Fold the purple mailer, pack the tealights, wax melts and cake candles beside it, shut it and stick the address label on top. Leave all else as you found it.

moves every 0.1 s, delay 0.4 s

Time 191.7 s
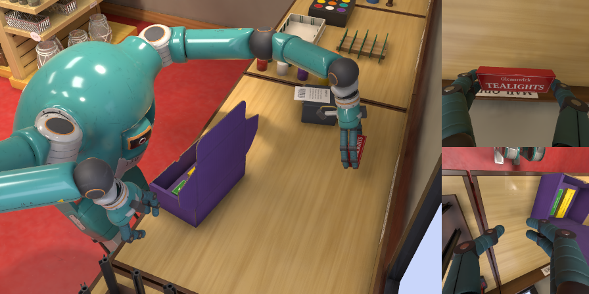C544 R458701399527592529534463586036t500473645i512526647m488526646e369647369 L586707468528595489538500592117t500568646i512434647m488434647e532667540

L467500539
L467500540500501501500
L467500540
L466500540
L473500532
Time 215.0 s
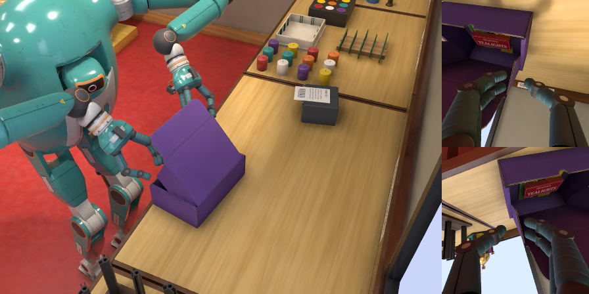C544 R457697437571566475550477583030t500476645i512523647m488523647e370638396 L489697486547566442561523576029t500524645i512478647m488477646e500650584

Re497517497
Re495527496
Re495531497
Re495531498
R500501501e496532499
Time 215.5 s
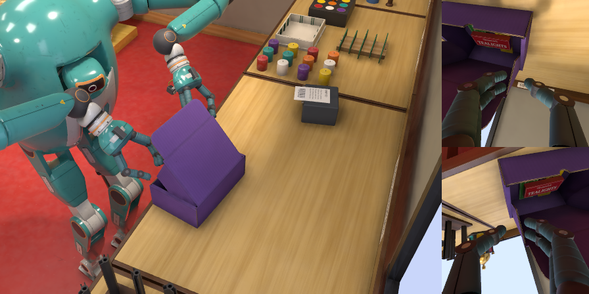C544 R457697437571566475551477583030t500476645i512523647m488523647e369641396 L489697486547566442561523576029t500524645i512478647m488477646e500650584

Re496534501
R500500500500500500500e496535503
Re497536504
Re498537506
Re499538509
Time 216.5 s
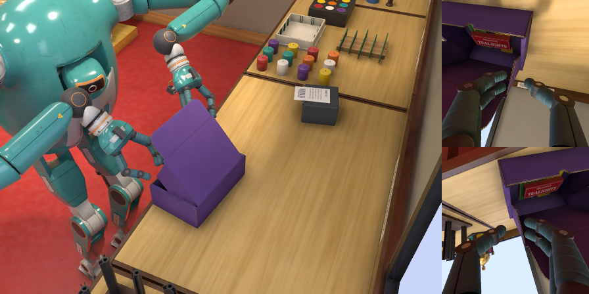C544 R457697437571567476550477583030t500476645i512523647m488523647e366678399 L489697486547566442561523576029t500524645i512478647m488477646e500650584

Re505537526
Re506536528
R499499504497497501500t500497500i500503500m500503500e507521518 L505503505501503504500
R497494512490490503500e509497500 L516509514503508512500
R496489519485485504500 L524511520504512517500
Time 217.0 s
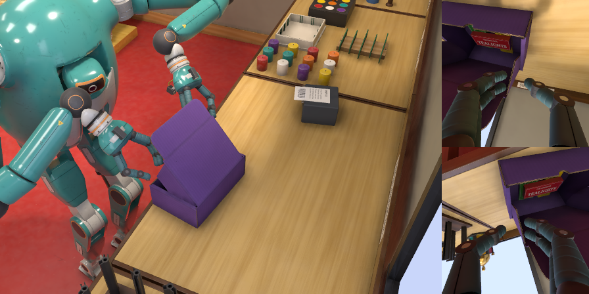C544 R457697437571567476550477583030t500476645i512523647m488523647e368699410 L489697486547566442561523576029t500524645i512478647m488477646e500650584

R495489520484483505500m500501500 L526511520503513519500
R495490519484483505500 L527511514502511520500
R495490519484483505500e518485497 L529509505502509519500
R497489519483483505500e524508517 L531508496502508519500
R500488520484483506500e529523533 L531508486502506518500
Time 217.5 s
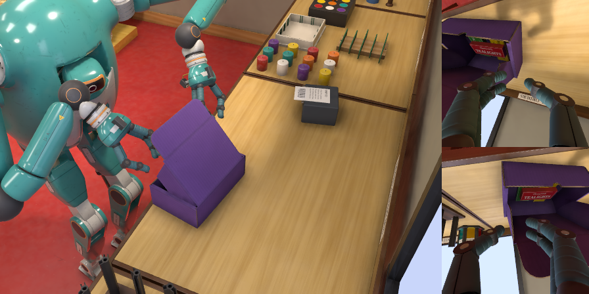C544 R455694444571566477534497594036t500473645i512526647m488526647e373699412 L497702493522577440565534568029t500524645i512478647m488477646e495643601

R503488521484482506500e529507523 L532507479502504518500
R506487519483483505500e525478499 L532506475502502518500
R508487518484483505500e524460485 L530507474502502516500
R511486519484483505500e524451484 L528506473501502514500
R514487519484483505500e523449488 L523506474501502513500
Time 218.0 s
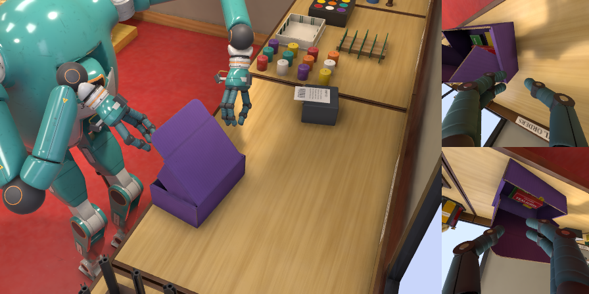C544 R455687455572567480500529596036t500473645i512526647m488526647e386700419 L514706489487581442558553562029t500524645i512478647m488477646e498647593

R517485520484482505500e523445492 L516504474499502510500
R519485520484482506500e522445497 L507506475498502508500
R521484520484482505500e520444502 L498506477496502505500
R522483520484482505500e517444506 L490504478495503502500
R522484519484483505500e515447510 L484505479494504500500
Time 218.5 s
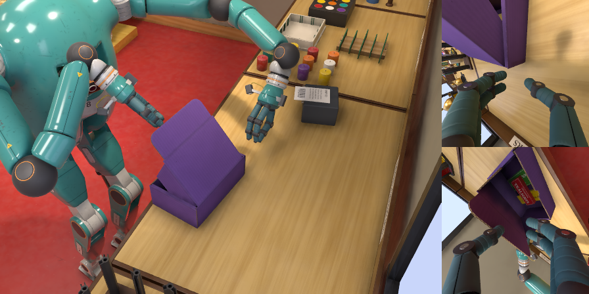C544 R461680466571568481468555577036t500473645i512526647m488526647e400674413 L525709474463575445545566560029t500524645i512478647m488477646e501657565

R519486517486485505500e512461512 L482504478494504499500
R510493510492491503500e507482508 L480505478494504499500
R502498503 L480504477493504499500
L479505478493504499500
L483502481494503499500
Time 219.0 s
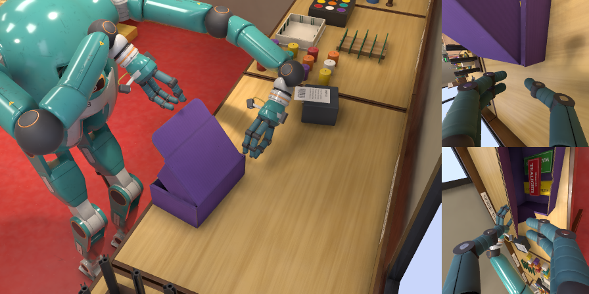C544 R473672476570569483442569543036t500473645i512526647m488526647e409646417 L519712462455568442546574550029t500524645i512478647m488477646e498663554

L491501490
L497501497499501500500
hold
hold
R502503499496499494500t500504500i500494500m500495500 L500500502501498501500t500506500i500494500m500495500
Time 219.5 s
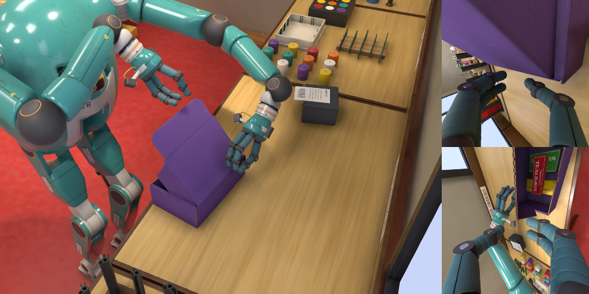C544 R474671477570570483441570541036t500473645i512526647m488526647e410645417 L509713452452562438549578540029t500524645i512478647m488477646e497667551

R503507499493498488500 L498500503502496502500t500514500i500485500m500486500
R503509499492498487500t500504500m500495500 L497500503502496502500t500522500i500478500m500479500
R503508499493498488500t500501500m500499500 L497500503501496503500t500526500i500474500m500474500
R505509498494499491500t500506499i500495499m500495499 L497500503501496503500t500523500i500476500m500476500
R507512496496499494500t500501500i500498500m500499500 L497500503502497503500i500484499
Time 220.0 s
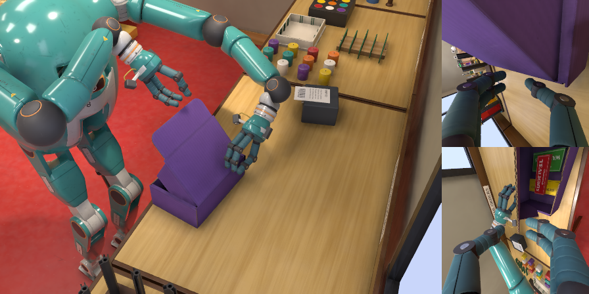C544 R474672477576562480446577536030t500476645i512522647m488523647e409646417 L509713452453562437547578542039t500529646i512473647m488472647e497667552

R509513495498500496500t500505499i500496499m500495499
R509513494498500497500t500499501i500502500m500501500 L499500501t500505499
R505507496
hold
R500500500
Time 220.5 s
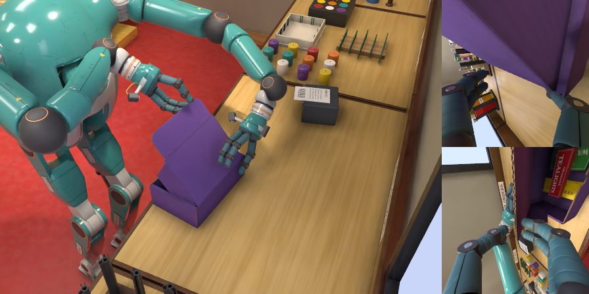C544 R478678475585548476458587527022t500480645i512518646m488519646e409651416 L508713454454562436541579546098t500558646i512443647m488443647e498667556

hold
R500500500500500499500t500505500i500496500m500497500 Lt500499500
R499501501499500497500i500495500m500496500
R498502501498500496500t500505500
R498503502497500495500t500505500i500495500m500496500
R498502502497500495500t500505500i500495500m500496500
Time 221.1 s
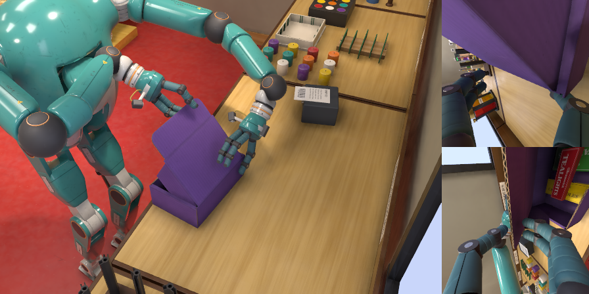C544 R479680474585546476460588525024t500479646i512520646m488520646e408652416 L507713454454562436541579546101t500560645i512442647m488442647e498667556

R498502501496500495500t500505500i500495500m500496500
R498502501496500494500t500501500i500495500m500496500
R498503501497500494500i500495500m500496500
R498503501497500495500i500495500m500496500
R498503502497500495500t500500499i500495500m500496500
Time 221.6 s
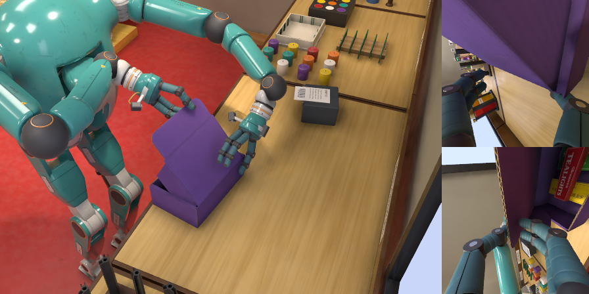C544 R478681474589538474467592521010t500487646i512513647m488514646e409654417 L507713454454562436541579546100t500560645i512442647m488442647e498667556

R498503502497500495500i500500499m500496500
R498503501497500495500i500501499m500496500
R499503501497500495500i500499499m500498500
R501506500t500510496i500491497m500495497
R503509498500500500500t500518492i500485494m500490494
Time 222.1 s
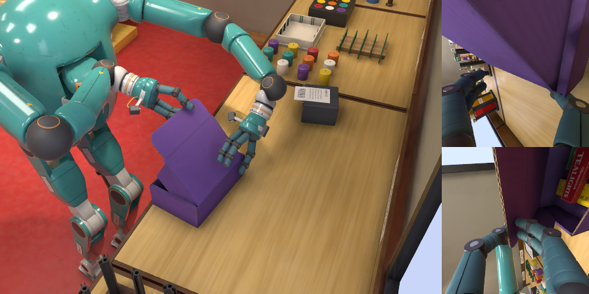C544 R478682475592527472477596515006t500485646i512507647m488509646e411657419 L507713454454562436541579546100t500560645i512442647m488442647e498667556

R503512498500500500500t500524488i500481492m500485492
R503514498i500483492m500489494
R503515498i500485493m500491496 Lt500499501
R504516498
R506517497500500502500t500523488i500488494 Lt500498501
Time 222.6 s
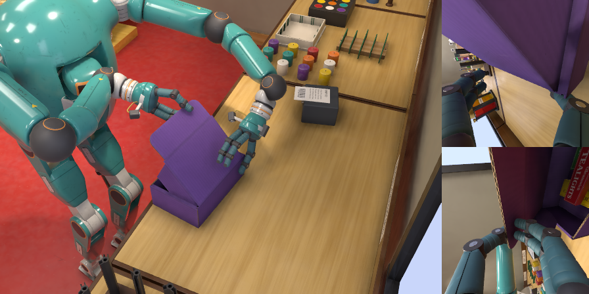C544 R478684475593521471482598512000t500487645i512505645m488502644e411660419 L508713454454562436541579546101t500560645i512442647m488442647e498667556

R507518496501500503500i500487493m500492496 Lt500497501
R509518494501501504500
R511517493501501504500 Lt500496501
R511513495 L494501501502498503500t500495501
hold
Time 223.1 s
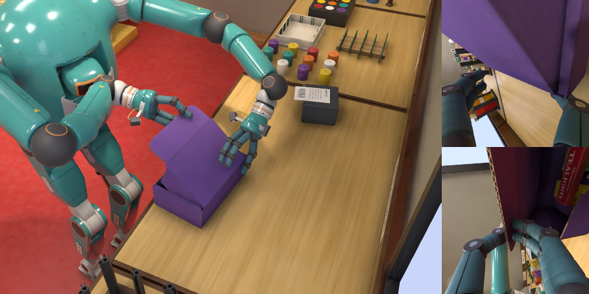C544 R477690475594521472482598512000t500486645i512501643m488500642e410664419 L509713453454562436543578545102t500561645i512442647m488442647e498667555

Rt500524488i500491497m500494498 Lt500494501
hold
R507505496 Lt500493501
R509503495497499497500
R511500494494498492500 Lt500493501
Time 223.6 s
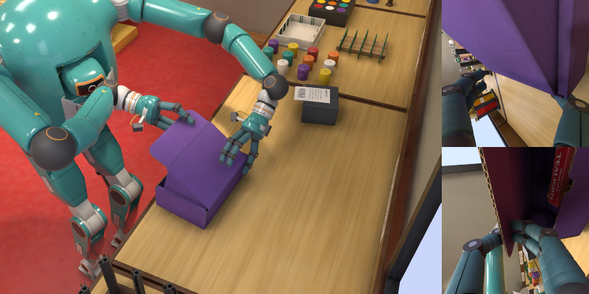C544 R478694474593523472480597514000t500485645i512499642m488499641e410665419 L509713454454562436544578544102t500561645i512442647m488442647e498667555

R511499494493498489500 Lt500493501
R511498495492499489500 Lt500493501
R511499495492499489500 Lt500492501
R511499495492499488500
R510500496492500488500
R508500497493500489500
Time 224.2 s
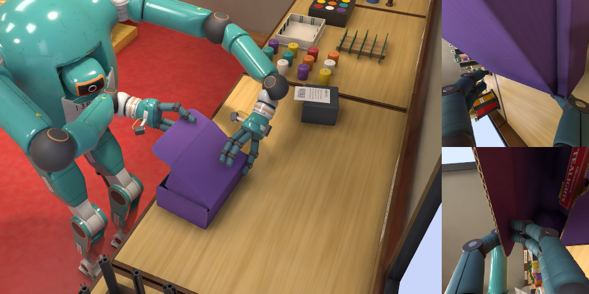C544 R480692473596506472495600504000t500485645i512499642m488498641e410666419 L509713454454562436544578545101t500560645i512442647m488442647e498667555

R506501498496500494500
R504502498498500498500 Lt500493501
hold
hold
R503507498501501503500
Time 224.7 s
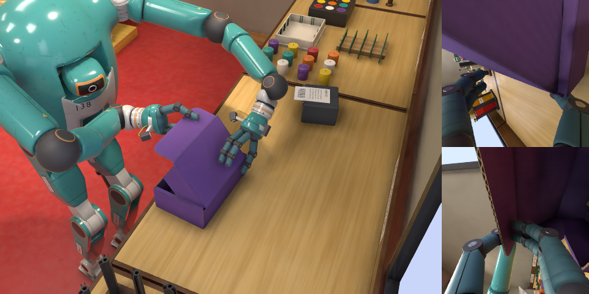C544 R483690472595483473515598492000t500485645i512500642m488498641e411669421 L509713454454562436543578546100t500559645i512442647m488442647e498667556

R503511498502501505500e501500501
R503513498503501508500
R504511498505500510500i500490495m500492496
R504509498506500512500
R504508498507500513500t500523489m500488494
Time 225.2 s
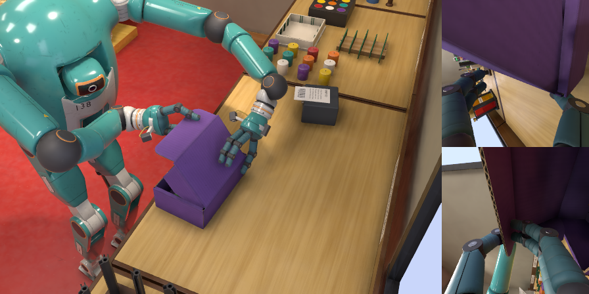C544 R483691472595485473513599493000t500485645i512499643m488499642e411669422 L509713454455562436542578546100t500559645i512442647m488442647e498667556

R504507497507500514500
R504507497507500513500i500487493m500484491
R504506498505501509500 Lt500494502
Rt500522490m500481489
R504507498501500503500t500524489i500487493m500486493
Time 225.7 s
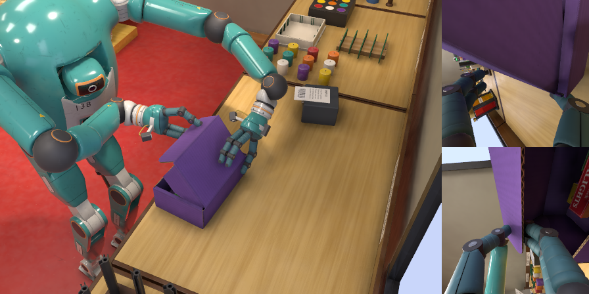C544 R484695471596507472494600504000t500486645i512501644m488505645e409667419 L509713454455562436542578546100t500559645i512442647m488442647e498667556

Lt500493501
hold
hold
Rt500503499i500509503m500506500
Rt500501500i500510501m500507499
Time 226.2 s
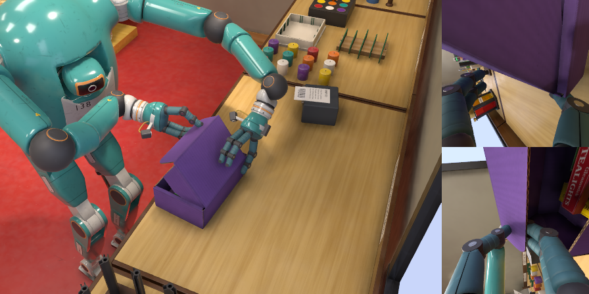C544 R484695471595512472489599507001t500486645i512502645m488506646e409666419 L509713454455562436543578546100t500559646i512442647m488442647e498667556

Rt500500501i500515505m500515504
Rt500501500i500517505m500517504
Ri500517504m500517504 Lt500495500
R502502498i500517503m500517503
Ri500518502m500517502
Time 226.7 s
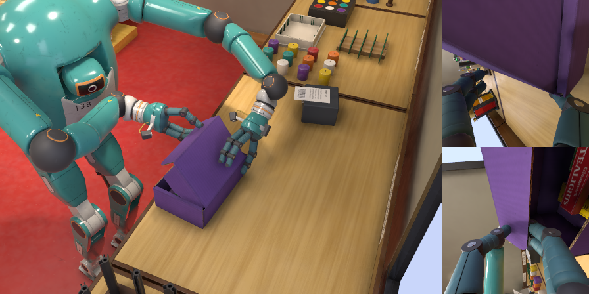C544 R484696471595513472488599507012t500483646i512511647m488514647e409666419 L509713454454562436542578546099t500558646i512442647m488442647e498667556

Ri500518501m500518501
Ri500518500m500518499 Lt500496501
Ri500518499m500518498
Ri500518498m500518497
Ri500518497m500518496
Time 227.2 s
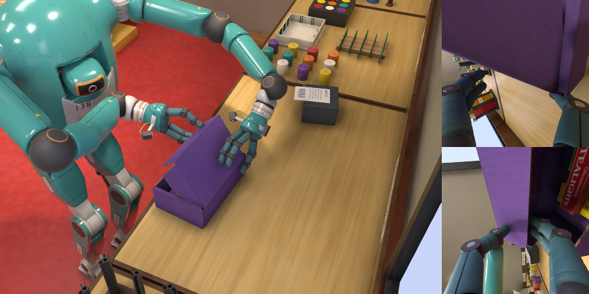C544 R484696471595514472488599508039t500482646i512537653m488540652e409666419 L508713454454562436542578546099t500558645i512442647m488442647e498667556

R502503499501500502500i500516496 Lt500496501
R501503498504500508500 L497500499500499501500
R500503498507500515500
R500504497508500518500 L497500499500498501500t500496500
R500505497508501519500
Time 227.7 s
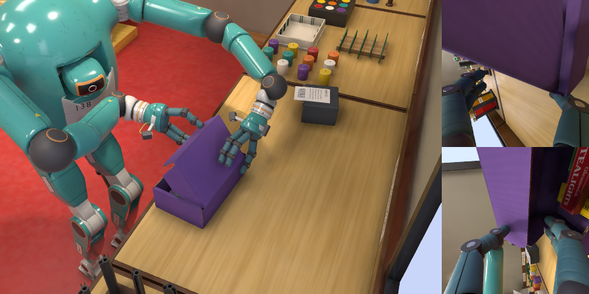C544 R484696471595515472487599508065t500482646i512563650m488565648e409666419 L508713454454562436542578546100t500559646i512442647m488442647e498667556

R500505497508502519500e499482496 L497500499499499501500
R501503497507503518500 L497500500499498501500
R500501499505504518500
R500501500504506518500 Lt500498501
R503501500504506516500 L498500500500498500500
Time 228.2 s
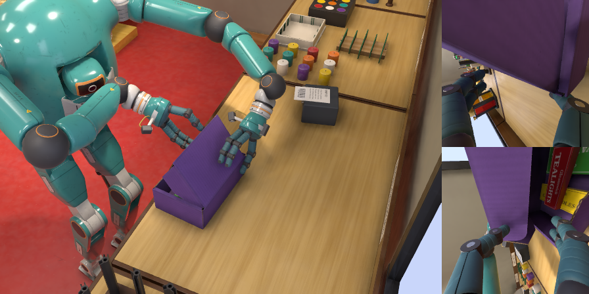C544 R483697471586545476460589522067t500484645i512568648m488568648e408659416 L508713454456562435541579546099t500558645i512442647m488442647e498667557

R505502498504504513500
R504503498503502508500 Lt500498500
hold
R501501499500500501500 Lt500499500
hold
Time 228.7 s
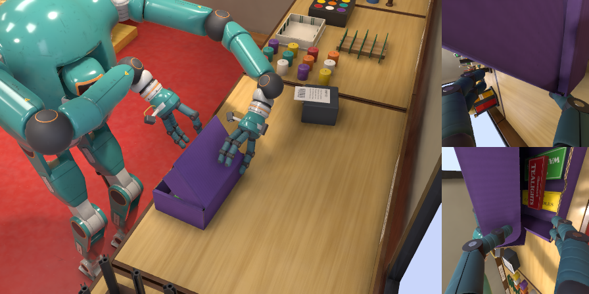C544 R484698471567569474439572533064t500487644i512569648m488568648e411652419 L508713454458561433541579547099t500558646i512442647m488442647e499667559

L498500500500500500500
R499501497500498499500 L495501501498501497500t500499500
R497503495499497498500 L493501502497502494500t500499500e502497513
R496506497 L493501502498502494500e502495509
R497508499 L495502501500502495500t500501500
R497508501 L496502501501503496500
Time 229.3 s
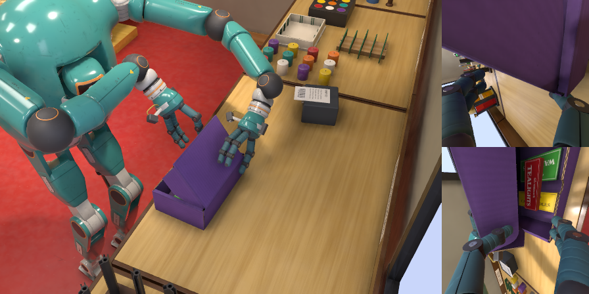C544 R484699470566571474437570534064t500488644i512569648m488568648e411652419 L508713454458561433541579546099t500558646i512442647m488442647e499667561

R496509501 L496503500502503496500
R496508501500500499500 L496502500502503496500
R497508501500500498500 L496502500501503496500
R497509501499500498500 L496503500501503496500
R497509502499500497500 L496503500502504496500
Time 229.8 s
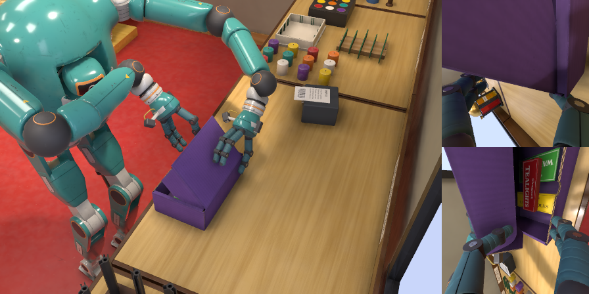C544 R481702470567570475438572531063t500488644i512569648m488568648e410654418 L506713455462564433551575542100t500559646i512442646m488442647e499665562

R497509502499500497500 L496503500502504496500
R497510501499500497500 L496503500502504495500i500501501
R498509501499500497500 L496503501502504495500
R498509501498500497500 L496503501502504496500
R498509501498500497500 L496503500501504496500
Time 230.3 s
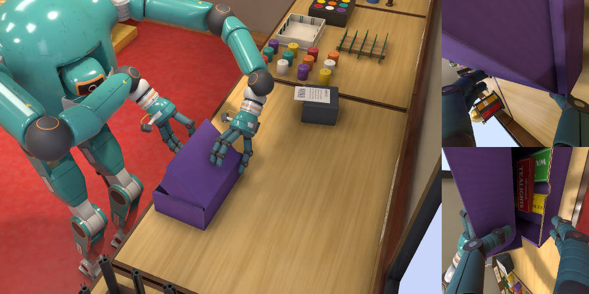C544 R479706471570566474441575530063t500488644i512569648m488568648e410658418 L504714455463568437558570541100t500559646i512442646m488442647e500664561

R498510501499500497500 L496503500501504495500
R498510501499500497500 L496503501502504495500
R497509501499500497500 L496504501502505495500
R497509501499500498500 L496504501501505495500
R498508501499500498500 L496504502501505495500i500501500
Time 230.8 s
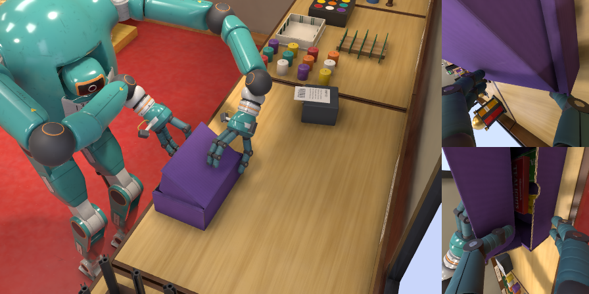C544 R478711472574562472445579528063t500488644i512569648m488568648e410663419 L503715455465572440566565539100t500559646i512442647m488442647e500662560

R498504501500500500500 L496504503502506494500
R497498501501500502500 L495505503502508494500i500502500
R495492501502500503500 L494506503501510492500i500504500
R492490501503501505500 L494507504501510491500
R490487499503501508500 L494508506501511491500i500507501
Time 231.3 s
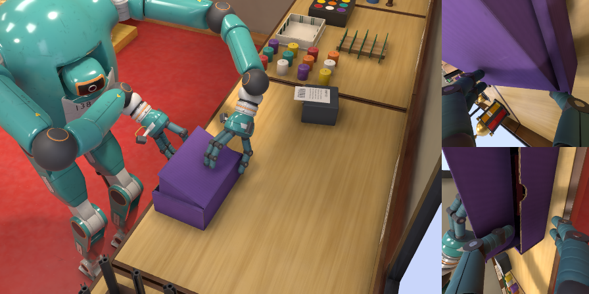C544 R476716473576558471448581526063t500488644i512569648m488568648e410667420 L502715456467576443573558535101t500559646i512440647m488442647e500660560

R489484495504500510500 L495509507501512491500e501495499
R488483491505500511500 L495510507501513490500i500509502e501496500
R487483486506500512500 L495509507500513490500i500510502e501499502
R487485484506500513500m500501500 L497506507498511492500i500509502
R488486483505500512500i500502499m500502499 L499504506498510493500
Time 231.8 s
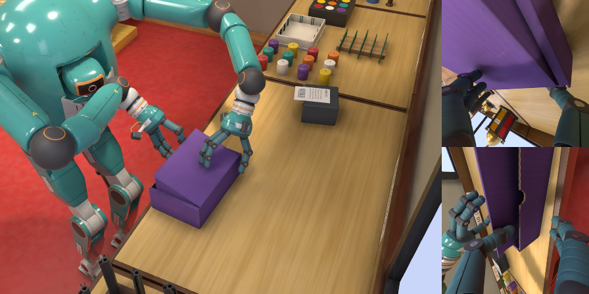C544 R471712474570567474440574530060t500491643i512569648m488568648e408662417 L501716457468580448585548522102t500559646i512437645m488442647e500659559

R492492490504500508500 L499504504499506496500
Li500506501
Ri500501499m500501500 L500504502500501499500
Rm500501500 Li500505501
R499500498501502500500t500487501i500498499m500496500 L501502502t500496500i500507500m500504500
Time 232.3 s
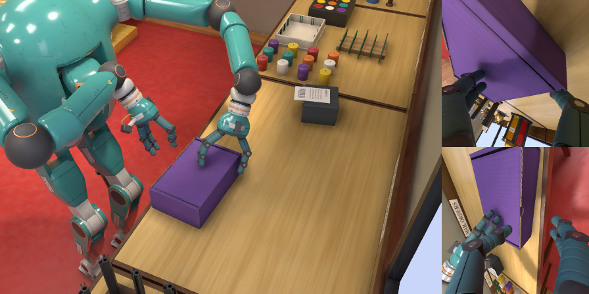C544 R464704466554582482426557537066t500486645i512569648m488569647e400653409 L499718460470582452593537505100t500559646i512443647m488442647e500659560

R491500488507510501500i500489500m500488500 L504495500t500488500i500512500m500511500
R483500478513520503500i500489500 L508487499m500512500
R479500473517524504500i500489500m500489500 L508476502t500491500i500512500m500512500
R478501472517525504500i500489500m500489500 L507470509t500495500i500512500m500512500
R478501473517525504500i500489500m500489500 L507471516499496501500t500496500i500512500m500512500e502483520
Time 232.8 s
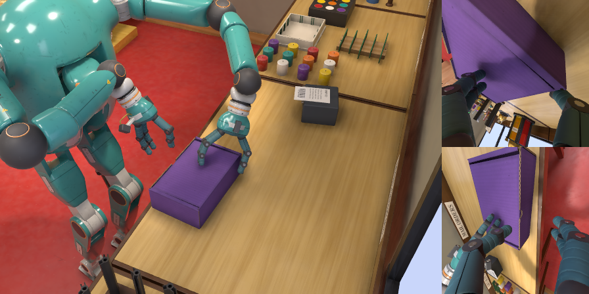C544 R463704466552584483427554541071t500480645i512569647m488568647e398654407 L499718460470582452593537504096t500557646i512444647m488444647e500659560

R477501473517525504500i500489500m500489500 L509475521497491502500t500495500i500512500m500512500e501485530
R478501473517524504500i500489500m500489500 L512485526494484504500t500493500i500512500m500512500e500491542
R478501473517525504500i500489500m500489500 L514494530492478505500t500491500i500505500m500511500
R478502473517525505500i500489500m500488500e457493490 L515501533490474506500t500488500i500505500m500505500
R478500473517524504500i500488500m500488500 L516499533489472507500t500488500i500504500m500504500
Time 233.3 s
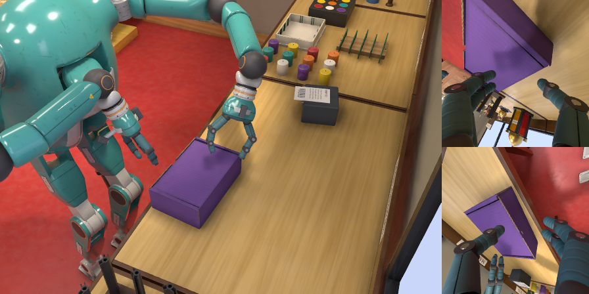C544 R450704451540591490453530583060t500473646i512551647m488550647e378655398 L504704465472582450593537507065t500545646i512463647m488462647e501651568

R478501472517525504500i500488500m500488500 L516502534490471507500t500498499i500504499m500503499
R478502473517524504500t500501500i500499500m500499500 L515503532490471507500t500492498i500510498m500509498
R481501476515521504500t500506498i500497499m500497499 L514501528490474506500t500497499i500502499m500502499
R483500479513519504500t500500499i500496500m500496500 L513502525492478505500t500490498i500505499m500505499
R484501481512518503500t500502499i500496499m500496499 L512502523493479505500t500499501i500496501m500496501
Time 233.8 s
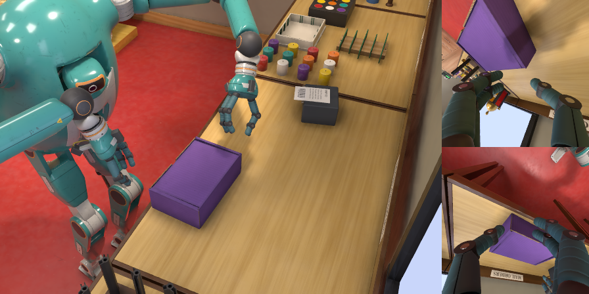C544 R438705437532594505496496600044t500473646i512535647m488533647e353652393 L513702481492570429577550540041t500531646i512473647m488473647e497648597

R484501481512517503500t500504499i500494499m500494499 L511501522492479505500i500497501e488505522
R484501481512517503500t500508498i500493498m500493498 L510501522492480505500e487516524
R487500485509514502500t500497501i500498500m500499500 L512501523492479505500e487519522
R493501492505507501500i500500501m500501501 L514501526491475506500e486520521
R499500498t500493502 L516499528490472506500e485521521
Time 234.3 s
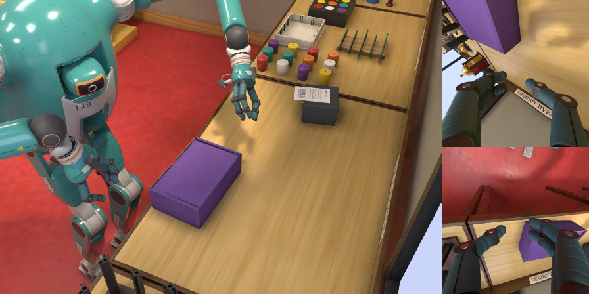C544 R428705424531593518535471589036t500475645i512529646m488527646e336646395 L521702495520558421548565559031t500525645i512477646m488477646e490645612

R500500500500500501500 L517500530490471506500
L518500531489470506500
L517500531489470506500
L517501531489470507500
L517501530489471506500
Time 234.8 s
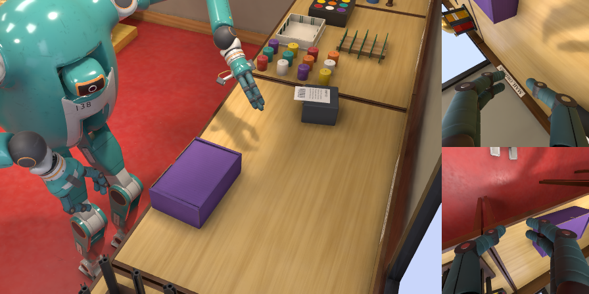C544 R423705419533591524549462579035t500474645i512526646m488525646e330644397 L529703510548550428512578562035t500527645i512475646m488475646e483656623

L517501530489471506500
L517500530489470507500
L517502529490471506500
L516506524492476505500e502516493
L514512518494482504500e502514492
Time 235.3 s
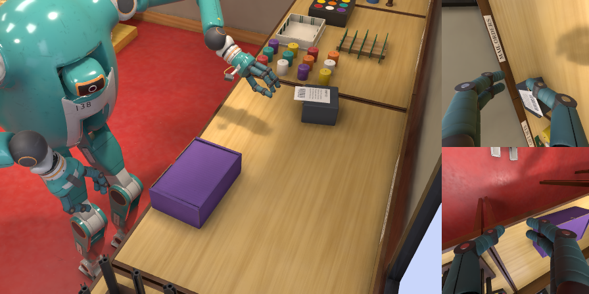C544 R423705419532592524549462579036t500473646i512526647m488526647e331644397 L539703527576546454472587540035t500527645i512475646m488474646e479665627

L512520509496490502500
L509524502499496501500
L504515500
hold
hold
